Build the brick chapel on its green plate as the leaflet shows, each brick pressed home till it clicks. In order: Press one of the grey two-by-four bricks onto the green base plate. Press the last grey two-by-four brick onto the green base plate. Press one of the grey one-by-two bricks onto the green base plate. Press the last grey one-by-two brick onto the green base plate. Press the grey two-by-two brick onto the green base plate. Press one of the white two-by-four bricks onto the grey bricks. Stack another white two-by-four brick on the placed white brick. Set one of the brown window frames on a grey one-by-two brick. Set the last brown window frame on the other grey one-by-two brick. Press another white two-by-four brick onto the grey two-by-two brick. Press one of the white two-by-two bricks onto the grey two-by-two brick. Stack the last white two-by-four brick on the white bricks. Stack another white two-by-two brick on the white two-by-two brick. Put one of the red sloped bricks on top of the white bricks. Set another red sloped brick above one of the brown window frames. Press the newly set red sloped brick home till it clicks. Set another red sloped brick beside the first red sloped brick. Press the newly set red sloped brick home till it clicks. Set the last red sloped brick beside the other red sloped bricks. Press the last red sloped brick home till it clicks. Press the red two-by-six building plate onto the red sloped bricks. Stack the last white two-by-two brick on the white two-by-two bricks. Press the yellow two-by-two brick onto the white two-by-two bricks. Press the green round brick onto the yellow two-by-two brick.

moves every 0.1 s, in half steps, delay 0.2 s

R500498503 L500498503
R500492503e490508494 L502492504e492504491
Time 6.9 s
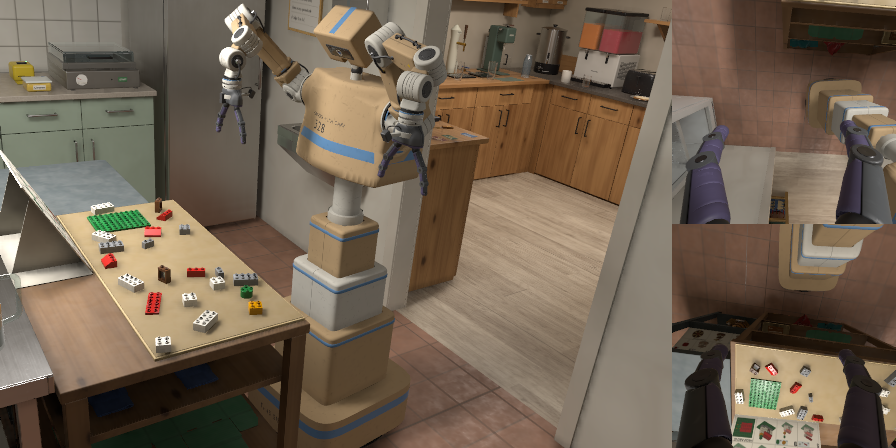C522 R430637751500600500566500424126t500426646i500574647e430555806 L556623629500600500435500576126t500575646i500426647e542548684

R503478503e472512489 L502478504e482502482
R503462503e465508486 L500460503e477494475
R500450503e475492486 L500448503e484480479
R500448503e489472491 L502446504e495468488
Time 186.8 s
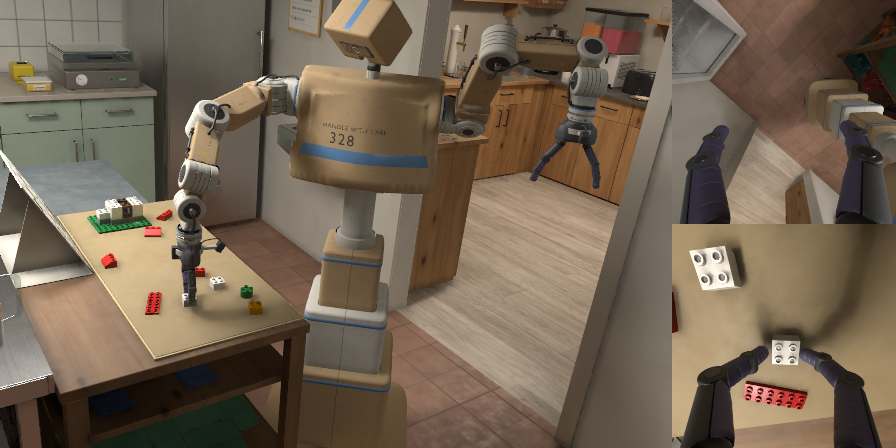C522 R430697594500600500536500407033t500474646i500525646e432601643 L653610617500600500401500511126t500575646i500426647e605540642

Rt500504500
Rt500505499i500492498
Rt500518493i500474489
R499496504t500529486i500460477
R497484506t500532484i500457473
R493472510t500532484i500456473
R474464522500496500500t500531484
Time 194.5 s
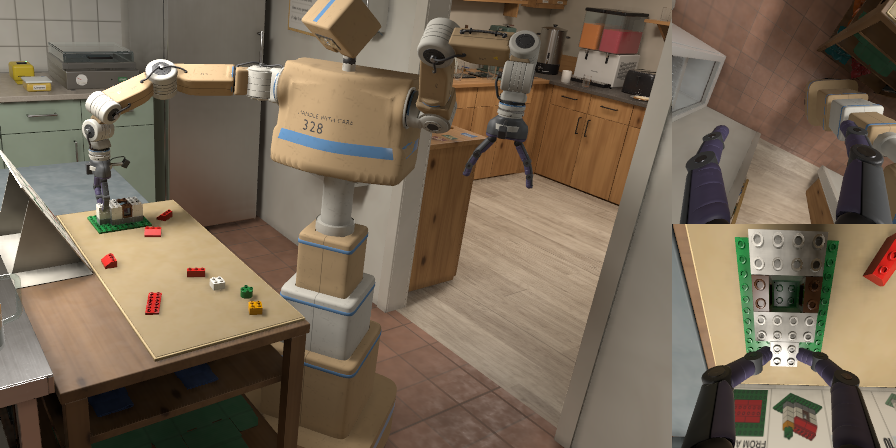C522 R342687700500600500556500417024t500480645i500520646e381594732 L610610611500600500407500536126t500575646i500426647e570540647

hold
R504506502t500516494i500475490
R504502502t500499500i500499500
R504500502t500498500i500502500
R504496502t500497500i500504500
R504482502t500490500i500511500
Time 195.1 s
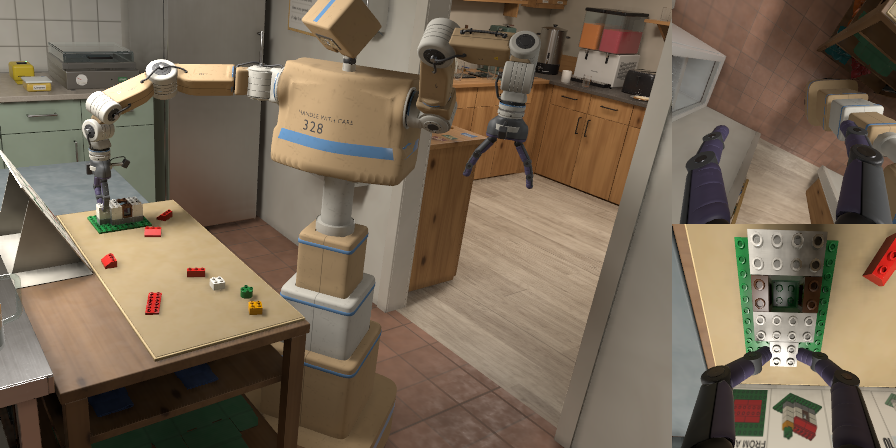C522 R342687700500600500556500417026t500478645i500521646e381594732 L610610611500600500407500536126t500575646i500426647e570540647

R507466499500498500500t500477500i500524500
R523450487500492500500t500481501i500519501
R542444470500486500500t500489501
R566458451500480500500i500503500
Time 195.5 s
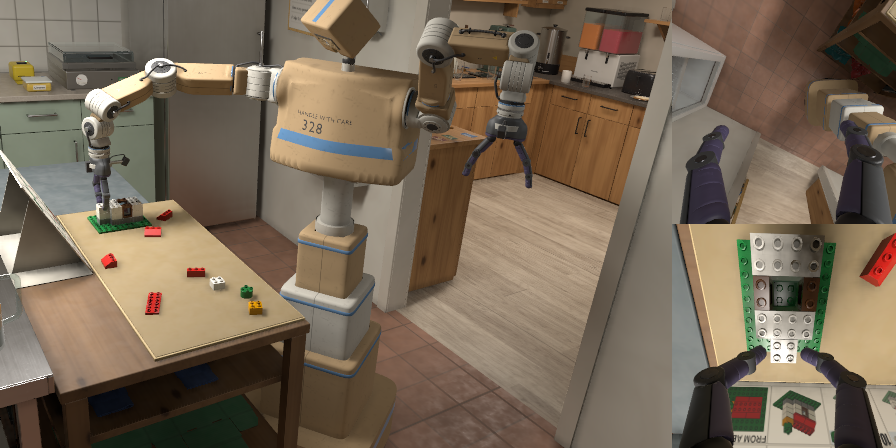C522 R342684700500600500557500418047t500467645i500531646e381593733 L609610611500600500407500536126t500575646i500426647e570540647

R584482438500474500500
R594500432501468498500
R592506431501464498500
R593508429500462500500
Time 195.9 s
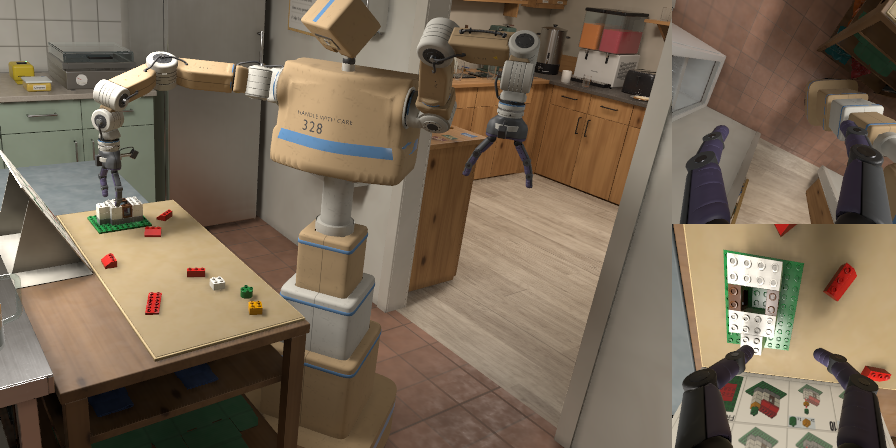C522 R354676690499600499567500426070t500456646i500543647e381588734 L610610611500600500407500536126t500575646i500426647e570540647

R590508432500462500500
R590508434499460497500
R588506435499460497500
R586508434498460499500e531498431
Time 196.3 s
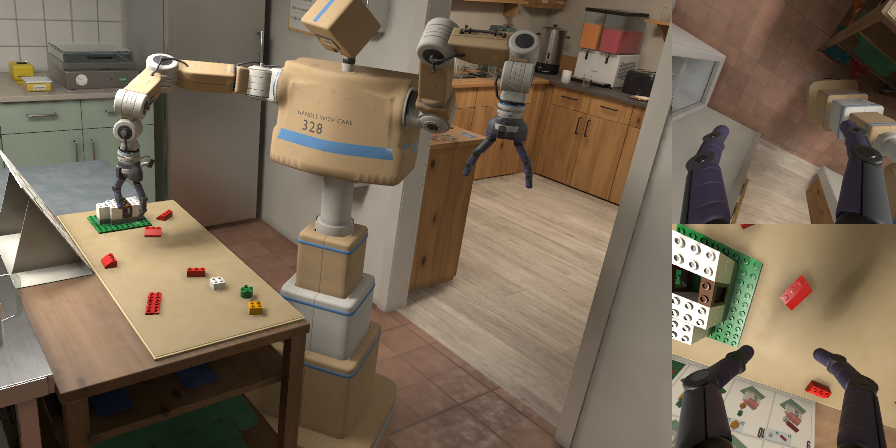C522 R373679676499600500584501446069t500456646i500543647e383588725 L610610611500600500407500536126t500575646i500426647e570540647

R583508435500462500500
R586506434500460500500
R590508432498460499500
R589508433498462499500
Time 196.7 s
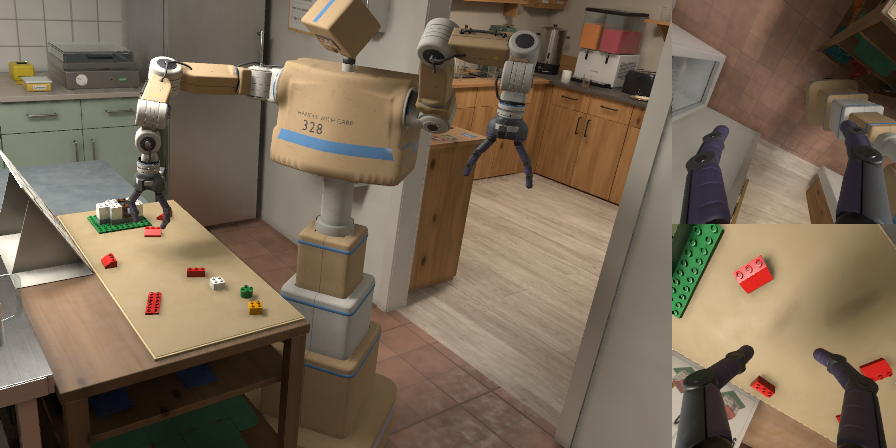C522 R390681662500600500596500472069t500456646i500543647e389588711 L610610611500600500407500536126t500575646i500426647e570540647

R591508432500464500500
R590508432500466500500
R586510434498470499500
R575514442498476499500
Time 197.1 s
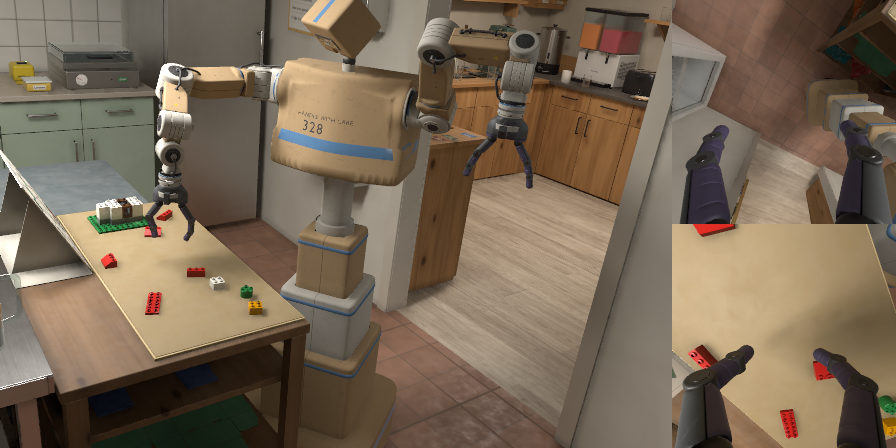C522 R408683647500600500600500500069t500456646i500543647e401590696 L610610611500600500407500536126t500575646i500426647e570540648

R562518454498482499500
R539522473497490501500
R518524487497494501500
R505516498
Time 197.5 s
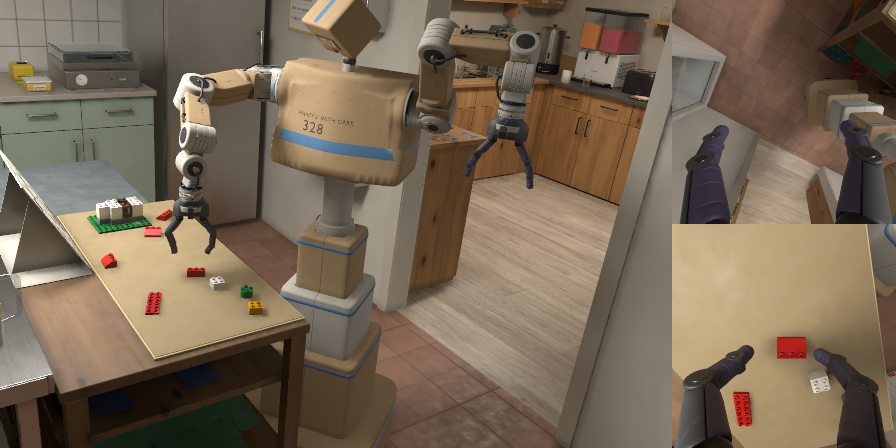C522 R424686635500600500598499518069t500456646i500543647e416593684 L610610611500600500407500536126t500575646i500426647e570540648

hold
hold
hold
hold
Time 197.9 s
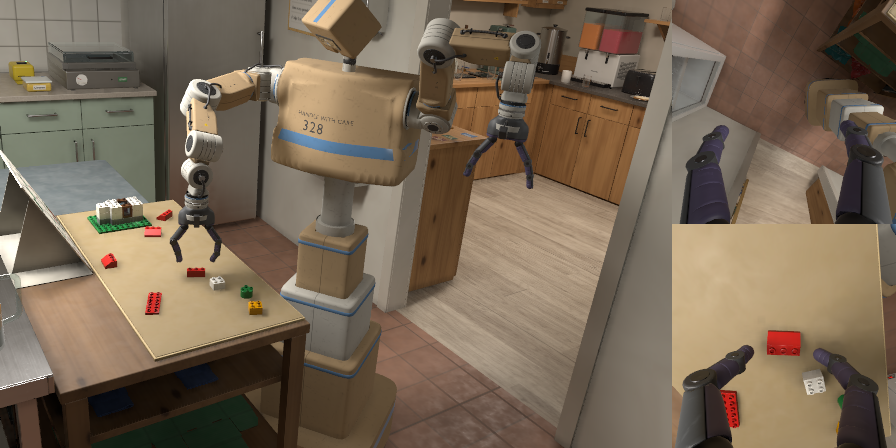C522 R427690633500600500598500520069t500456646i500543647e420596682 L610610611500600500407500536126t500575646i500426647e570540648

R497498505
R495498506
hold
hold
hold
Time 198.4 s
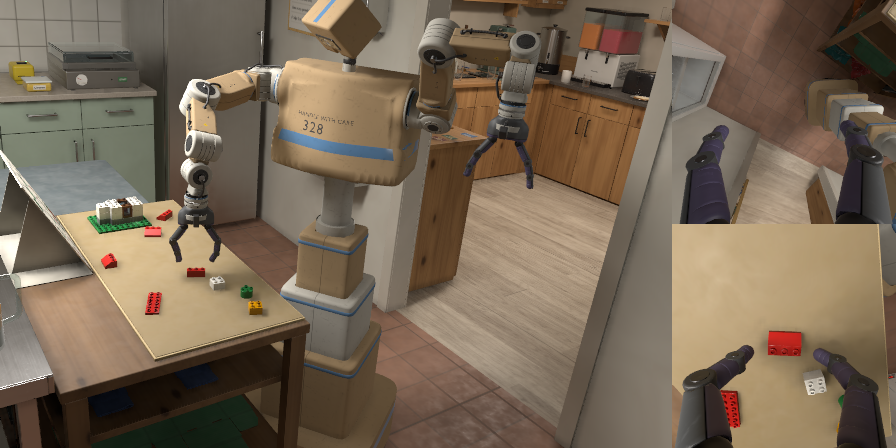C522 R426690633500600499598500520069t500456646i500543647e419596682 L610610611500600500407500536126t500575646i500426647e570540648

R501510503t500505500i500495500
R502522501502502501500
R501530503t500505500i500495500
R501528503t500505500i500495500
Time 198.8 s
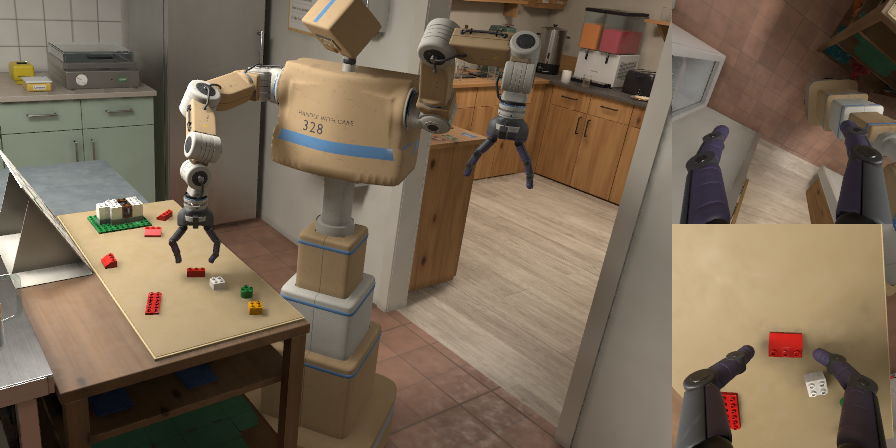C522 R426692633500600500598500520066t500459646i500541647e419597682 L610610611500600500407500536126t500575646i500426647e570540648

R500522504t500505500i500495500
R500512504t500505500i500495500
Rt500505500i500495500
Rt500505500i500495500
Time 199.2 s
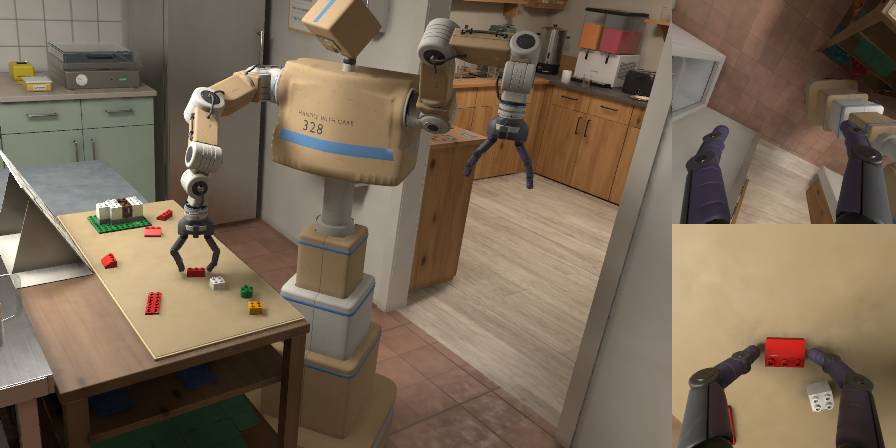C522 R426697633500600500598500519054t500465646i500535647e423601681 L610610611500600500407500536126t500575646i500426647e570540648

Rt500505500i500495500
Rt500505500i500495500
Rt500506498i500491498
Rt500519494i500472491
Rt500530488i500457480
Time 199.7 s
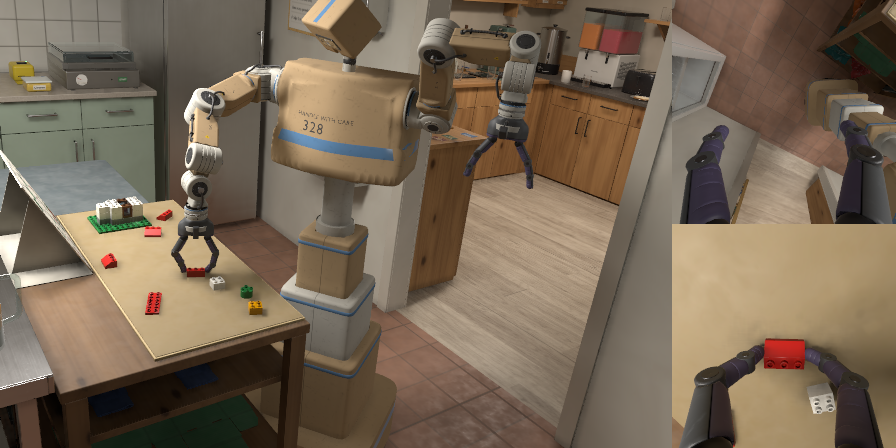C522 R426698633500600500598500519045t500470647i500531647e423602681 L610610611500600500407500536126t500575646i500426647e570540648

R498496504t500533486i500453476
R496484507500502500500t500534485i500453475
R491470513500508500500
R469464534500524500500t500533486e454468523
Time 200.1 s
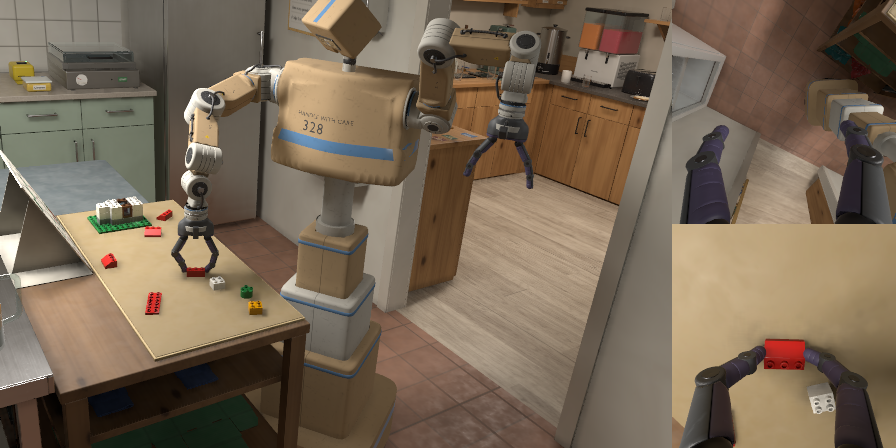C522 R426698633500600500598500519041t500472646i500529646e423602681 L610610611500600500407500536126t500575646i500426647e570540648

R446466556500542500500
R428470573501560498500
R423474579501572498500
R425478576501578498500
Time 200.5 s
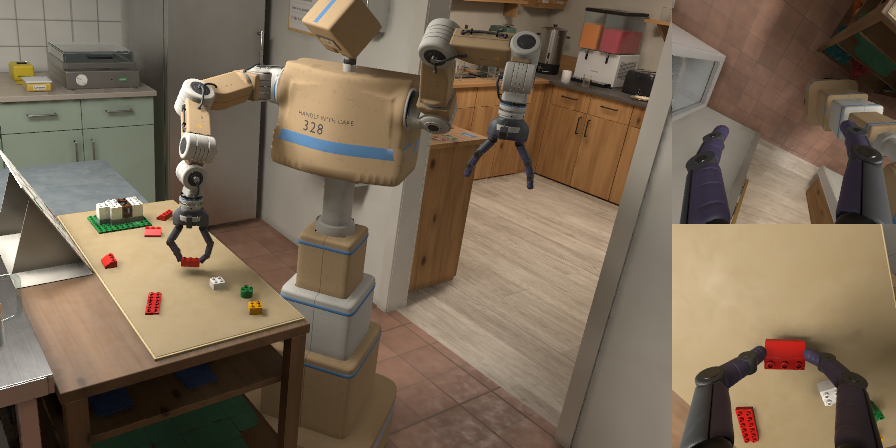C522 R421692638499600500600501503040t500472645i500529646e413596686 L610610611500600500407500536126t500575646i500426647e570540648

R426480574500582500500
R430480570500582500500
R434480567500584500500e456484563
R437482564501584498500e465484559
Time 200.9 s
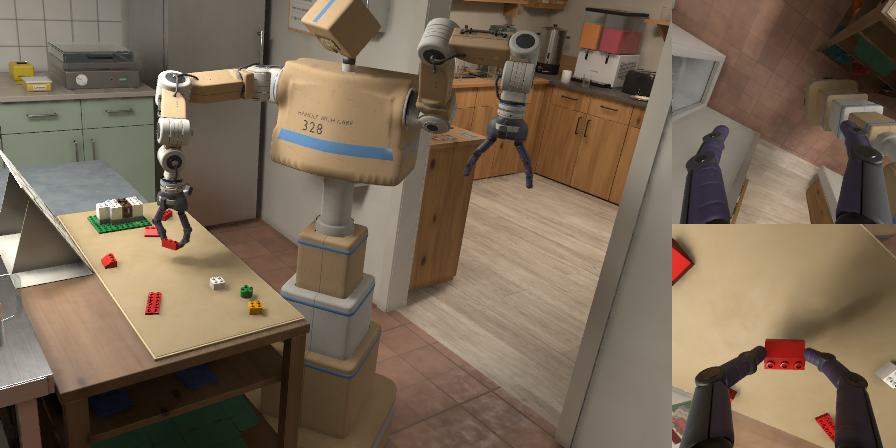C522 R405687653500600500587500451040t500472645i500529646e396595701 L610610611500600500407500536126t500575646i500426647e570540648

R438482563501582498500e471488557 Le499502497
R437480564502584501500e473486556
R437480564502584501500e479486554
R438480563500582500500
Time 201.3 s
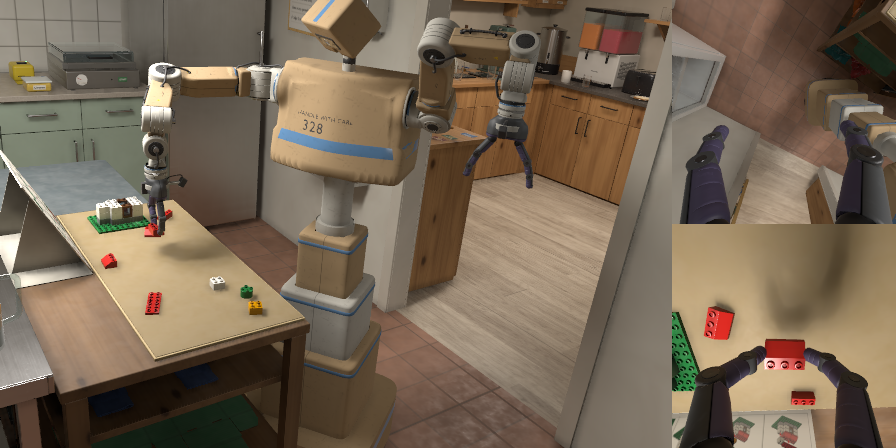C522 R391684666500600499544499410040t500472645i500529646e387592715 L610610611500600500407500536126t500575646i500426647e570540647

R435480565500584500500
R433480569502584501500e485492555
R429480571502582501500e488490554
R428480573500580500500e493496553
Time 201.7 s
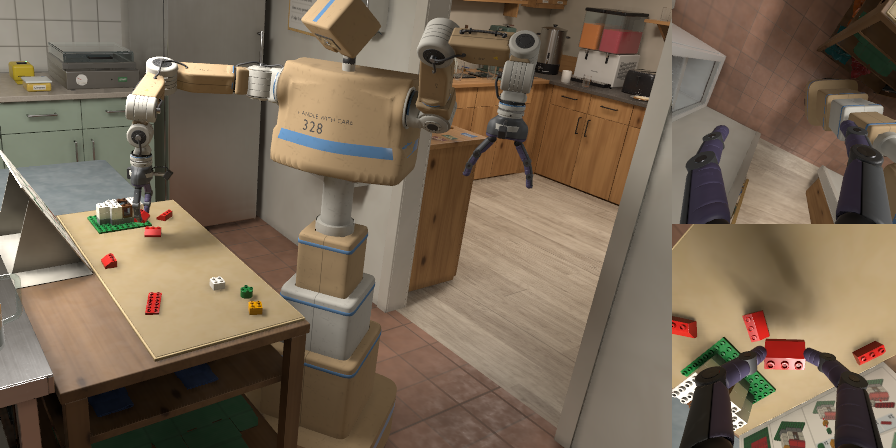C522 R378680679500600500486500401040t500472645i500529646e382591729 L610610611500600500407500536126t500575646i500426647e570540647

R425480576500576500500e494500551
R430486570502562501500
R443494558501546503500
R465508538501528503500
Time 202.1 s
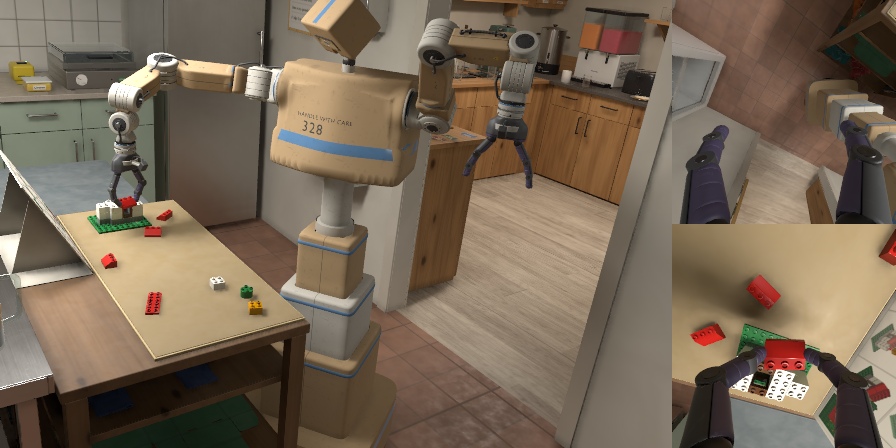C522 R362677694501600500434500425040t500472645i500529646e380589741 L610610611500600500407500536126t500575646i500426647e570541648

R482514522501516503500
R495510509
hold
R502498501500500500500
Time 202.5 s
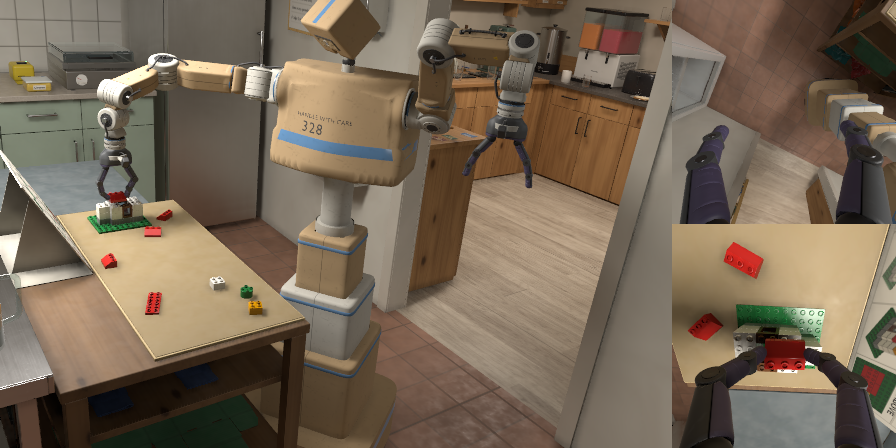C522 R353678702500600500418500443040t500472645i500529646e380591745 L609610611500600500407500536126t500575646i500426647e570541648

hold
hold
hold
hold
